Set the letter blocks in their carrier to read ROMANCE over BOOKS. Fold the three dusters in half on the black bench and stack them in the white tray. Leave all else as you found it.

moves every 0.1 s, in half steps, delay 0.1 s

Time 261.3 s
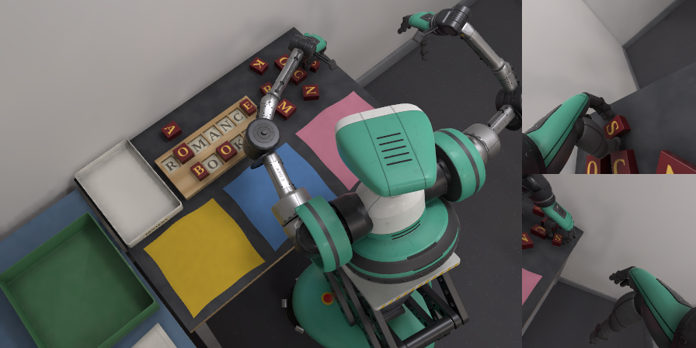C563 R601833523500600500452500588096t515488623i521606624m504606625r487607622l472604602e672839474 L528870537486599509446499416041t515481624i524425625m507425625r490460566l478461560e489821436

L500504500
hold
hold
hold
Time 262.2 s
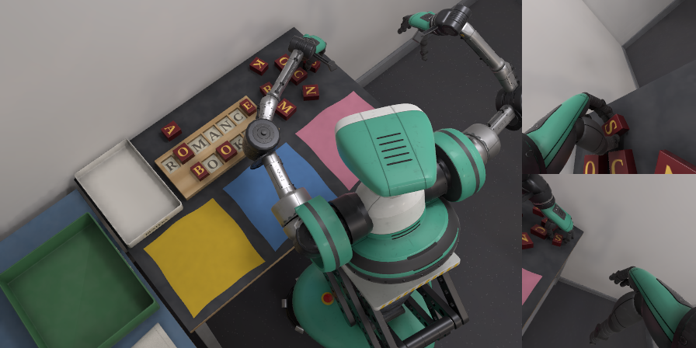C563 R601833523500600500452500588096t515488623i521606624m504606625r487607622l472604602e672839474 L528871537486599509446499416028t515476625i524433626m507432626r490460566l478461560e489822436

Lt502483495i499505498m499504497
Li499507498m499506497r500500497l501500497
Lt501485496i499510498m500509498r500500497l501500497
hold
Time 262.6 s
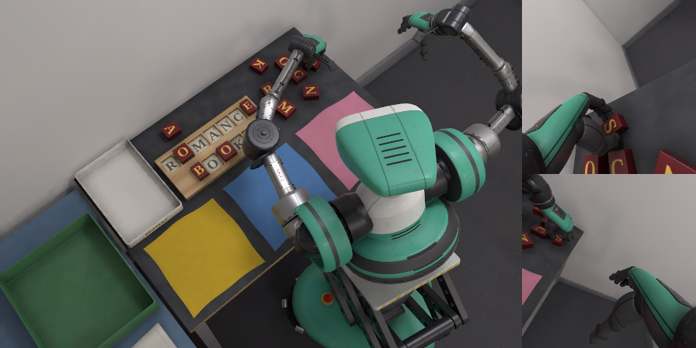C563 R601833523500600500452500588096t515488623i521606624m504606625r487607622l472604602e672839474 L528871537486599509446499416027t515473624i524431625m506431625r490460563l479461557e489822436

Lr500500497l500500498
Lm500508497r500500497l500500498
hold
Lt501484496r500499498l500499498
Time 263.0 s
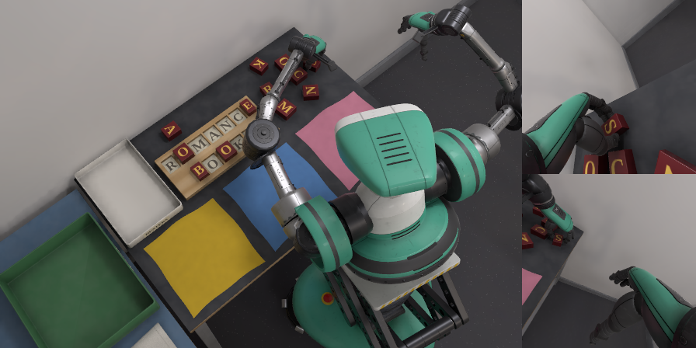C563 R601833523500600500452500588096t515488623i521606624m504606625r487607622l472604602e672839474 L528871537486599509446499416027t515474624i524432625m506432625r490460559l479461554e489822436

hold
hold
L502482498i499508498r500499499l500499499
L500462498
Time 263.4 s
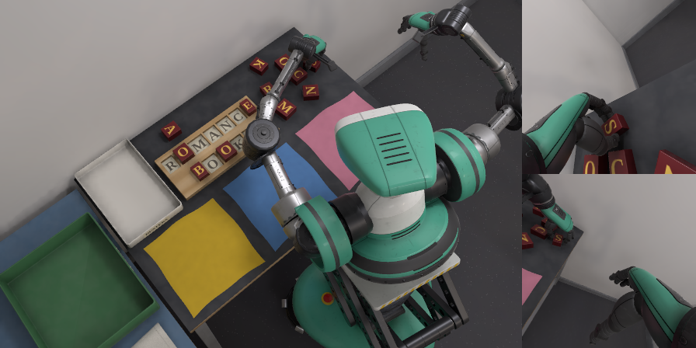C563 R601833523500600500452500588096t515488623i521606624m504606625r487607622l472604602e672839474 L528871537486599508446499416027t515474624i524432625m507432625r490459558l479460552e489822436

L495446492500494500500
L491442487500484500500r499499499l500499499e493460486
L486456479500476500500e487456481
L482478475500470500500
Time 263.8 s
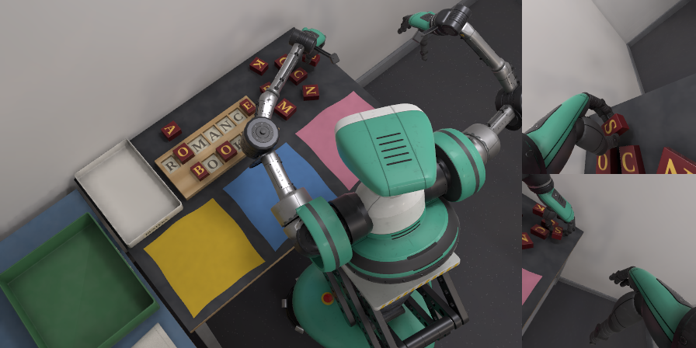C563 R601833523500600500452500588096t515488623i521606624m504606625r487607622l472604602e672839474 L527860535485599508452500412027t515474624i524432625m507432625r490458557l478458551e488816435

L480490473500466500500r500499499
L480494471500466500500
L480492471500466500500
L480492473500466500500
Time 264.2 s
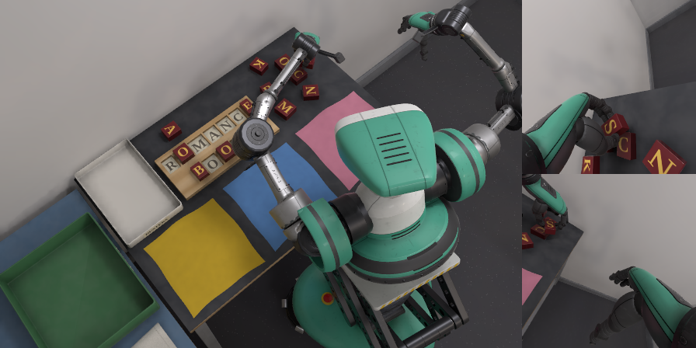C563 R601833523500600500452500588096t515488623i521606624m504606625r487607622l472604602e672839474 L523858529484599504476500403027t515474624i524432625m507432625r490457556l478458551e484809430

L482492475498470500500
L484492479498474500500e499476486
L489494483500480500500
L493496488500486500500
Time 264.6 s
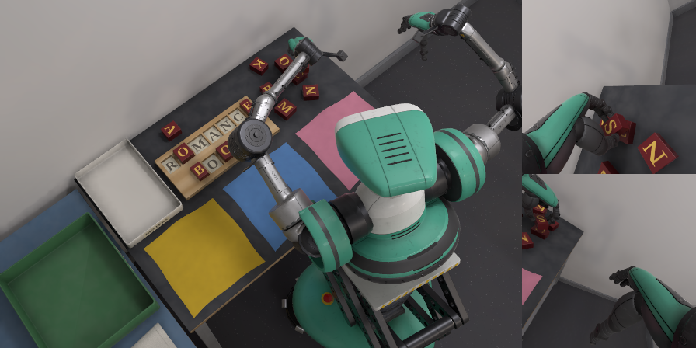C563 R601833523500600500452500588096t515488623i521606624m504606625r487607622l472604602e673839474 L519856524484599501497500400027t515474624i524432625m507432625r490457556l478458551e482804426

L495500492498492500500
L496498496498494500500
hold
hold
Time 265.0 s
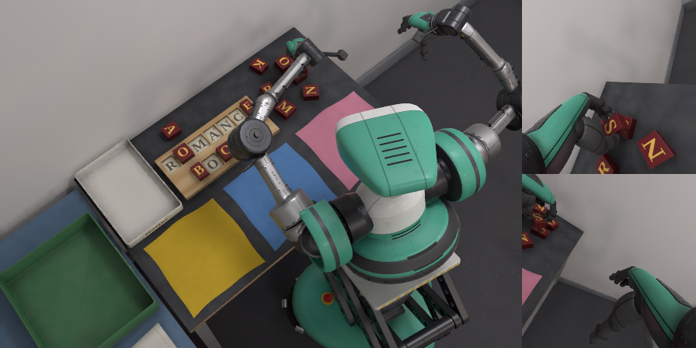C563 R601833523500600500452500588096t515488623i521606624m504606625r487607622l472604602e673838474 L518856523484599499503499400027t515474624i524432625m507432625r490457556l478458551e482803425

hold
L493504488500498500500
L484508477500492500500
L480502473500482500500
L482496475500474500500
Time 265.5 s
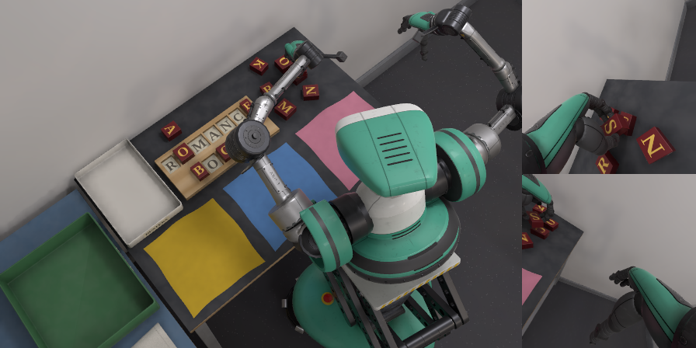C563 R601833523500600500452500588096t515488623i521606624m504606625r487607622l472604602e673838474 L516857520484599499506500400027t515474624i524432625m507432625r490457556l478458551e481802424

L482494477500468502500e503482490
L482496475500466502500e510478493
L482496475500466500500e507480491
L480492473500466500500
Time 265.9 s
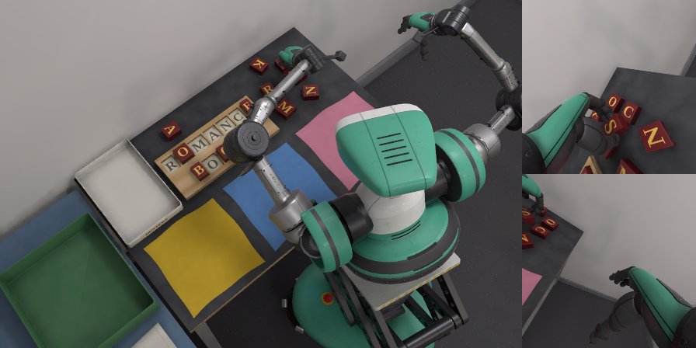C563 R601833523500600500452500588096t515488623i521606624m504606625r487607622l472604602e672839474 L512857515484599496528500404027t515474624i524432625m507432625r490457556l478458551e481799422

L482494473498468500500
L482494475498468500500
L480496475498466500500
L480496475500466502500
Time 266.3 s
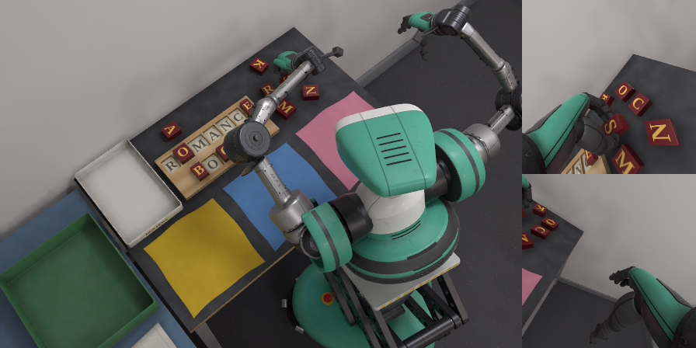C563 R601833523500600500452500588096t515488623i521606624m504606625r487607622l472604602e672839474 L508855509486599492551500414027t515474624i524432625m507432625r490457556l478458551e481796420

L482498473500468502500
L482498473498468500500e508488497
L480496475498466500500
L480496475500466500500
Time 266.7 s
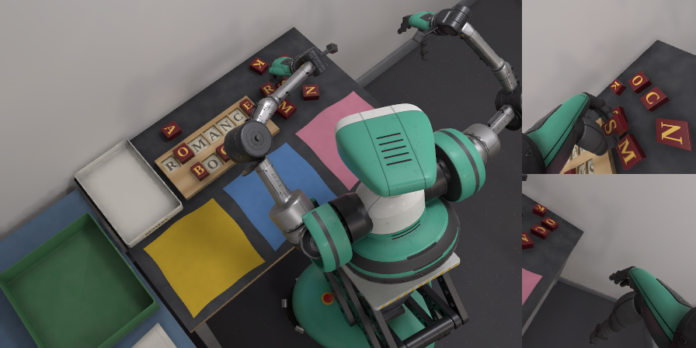C563 R601833523500600500452500588096t515488623i521606624m504606625r487607622l472604602e672839474 L504855504488599488571500429027t515474624i524432625m507432625r490457556l478458551e482794419

L482498475500468500500
L480498475498468500500
L480498475498466500500
L482498473500466500500
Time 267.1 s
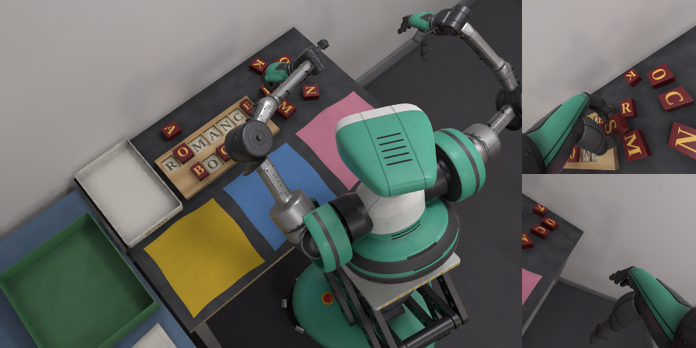C563 R601833523500600500452500588096t515488623i521606624m504606625r487607622l472604602e672839474 L499855498492599486586500449027t515474624i524432625m507432625r490457556l478458551e483793419

L482498473500466502500
L480500475498466502500e506494500
L480502475498468500500
L480500475500468500500
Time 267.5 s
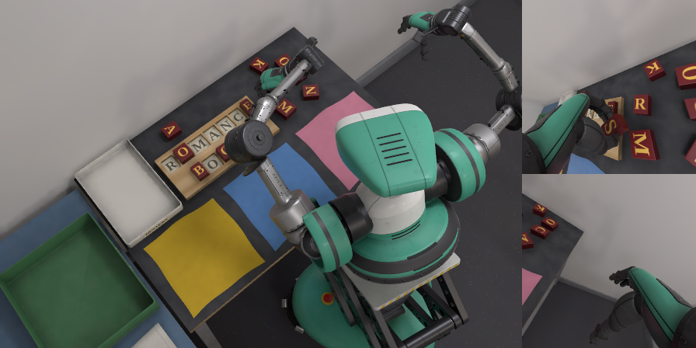C563 R601833523500600500452500588096t515488623i521606624m504606625r487607622l472604602e673839474 L495855493495599484596500473027t515474624i524432625m507432625r490457556l478458551e483793419

L480500473500466500500
L480500473498466500500
L480502473498466500500
L480502473500468500500
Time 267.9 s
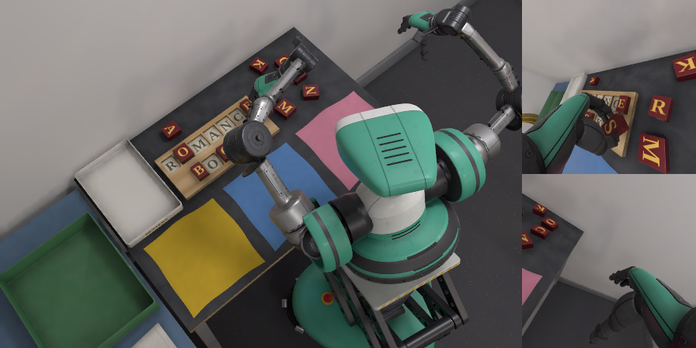C563 R601833523500600500452500588096t515488623i521606624m504606625r487607622l472604602e673839474 L491855487499599483600500498027t515474624i524432625m507432625r490457556l478458551e482793418

L480502473500468500500
L480502473500466500500e496500496
L482502473498466500500e496500494
L482502475498468500500e492504495
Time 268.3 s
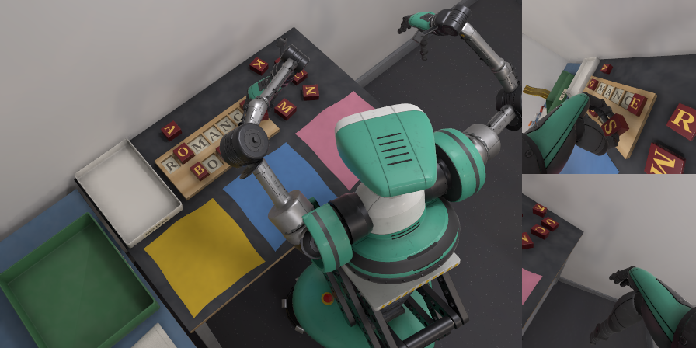C563 R601833523500600500452500588096t515488623i521606624m504606625r487607622l472604602e672839474 L487856481504599484597500523027t515474624i524432625m507432625r490457556l478458551e480794417

L480504475500468500500e489504493
L480504473500466500500
L480502473500466500500
L480504475500468500500
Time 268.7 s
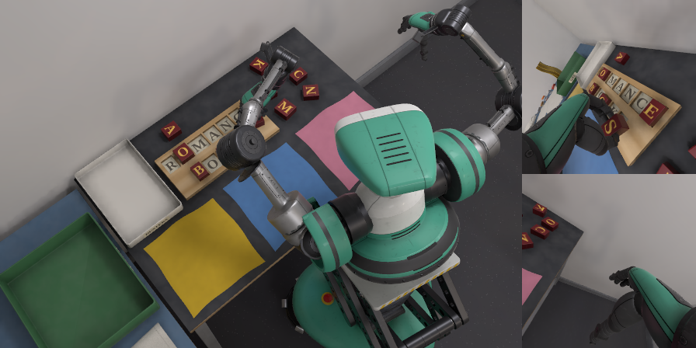C563 R601833523500600500452500588096t515488623i521606624m504606625r487607622l472604602e672839474 L483857476507599485588500547027t515474624i524432625m507432625r490457556l478458551e477795415

L482516475498474498500
L484528479498482498500
L491532487500490500500
L495530492
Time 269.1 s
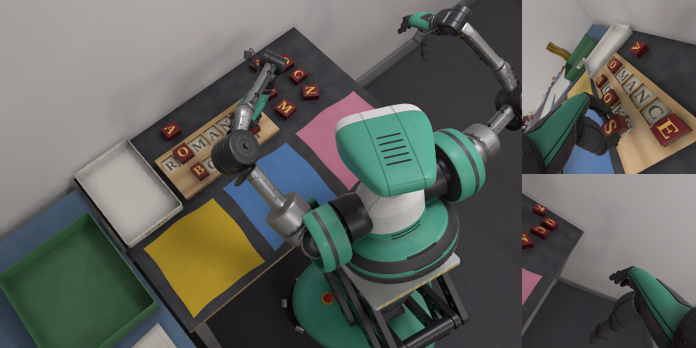C563 R601833523500600500452500588096t515488623i521606624m504606625r487607622l472604602e672839474 L479860471511598487578500563027t515474624i524432625m507432625r490457556l478458551e474797413

L498522494
L498512496
L498506498
hold
